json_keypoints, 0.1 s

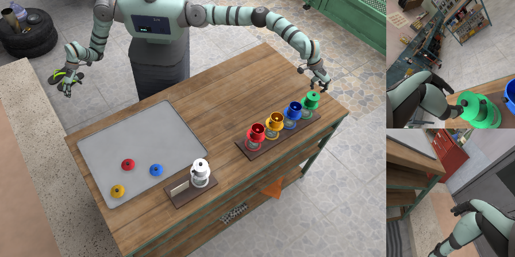R 425 -366 794, 0 0 -100, 94 -33 0, 81, tips 13 -10 103, 18 89 104, 3 90 105. L 430 806 953, 0 0 -100, -36 -93 0, 17, tips 12 -19 104, 13 -60 106, 5 -37 62. Base. Camera 1401 357 1961, -57 -6 -82, -12 99 0
{"right": {"points": [425.1, -366.4, 914.4, 377.4, -349.5, 794.5, 472.3, -383.0, 794.3], "thumb": [12.6, -10.4, 103.3], "index": [17.8, 89.0, 104.3], "middle": [3.4, 89.6, 105.3]}, "left": {"points": [429.5, 805.8, 1073.3, 423.1, 788.5, 953.3, 436.5, 822.7, 953.3], "thumb": [12.3, -18.8, 104.3], "index": [12.8, -59.7, 105.6], "middle": [5.2, -36.5, 61.9]}, "base": [0.0, 0.0, 0.000]}

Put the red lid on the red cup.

{"right": {"points": [424.2, -365.6, 915.4, 376.5, -348.6, 795.5, 471.3, -382.1, 795.2]}, "left": {"points": [427.9, 806.9, 1073.7, 421.5, 789.7, 953.7, 434.8, 823.8, 953.7], "thumb": [12.4, -18.7, 104.3], "index": [12.3, -60.2, 104.8], "middle": [5.1, -36.6, 61.4]}, "base": [5.4, -6.0, 0.000]}
